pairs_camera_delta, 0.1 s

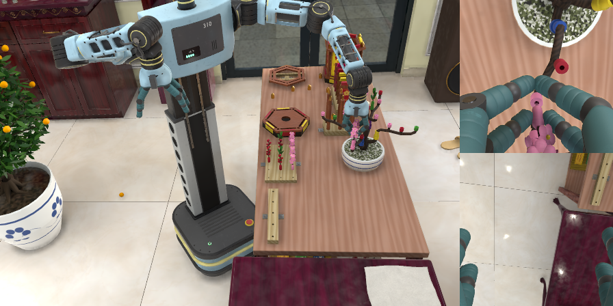R -188 -129 1159, 9 76 64, 99 -10 -3, 112, tips 19 -66 131, 19 66 131, -19 66 131, -19 -66 131. L 464 -87 1537, 12 76 64, 95 8 -29, 0, tips 19 5 130, 19 -8 130, -19 -10 131, -19 13 131. Base. Camera 1197, -9 -76 -64

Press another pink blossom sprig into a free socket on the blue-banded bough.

R: position x=+0 y=+0 z=+0 ring ring_x=+0 ring_y=+0 ring_z=+0 | L: position x=+2 y=+15 z=+12 rotation rx=+0.0 ry=+0.1 rz=-0.1 thumb thumb_x=+0 thumb_y=-2 thumb_z=-1 index index_x=+0 index_y=+4 index_z=-1 middle middle_x=+0 middle_y=+6 middle_z=-2 ring ring_x=+0 ring_y=-5 ring_z=-2 | base forward=+0 left=+0 turn_left=+0.0
